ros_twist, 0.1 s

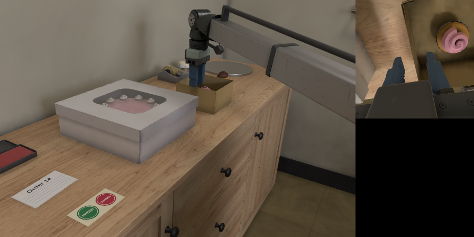R 1031 268 109, 0 0 -100, 71 -71 0, 38. Camera -84 624 467, 89 -23 -40, -24 -97 4

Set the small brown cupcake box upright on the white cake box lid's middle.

twist: {linear: {x: -0.006, y: 0.010, z: -0.149}, angular: {x: 0.00, y: 0.00, z: 0.00}}
gripper: {position: 0.023}
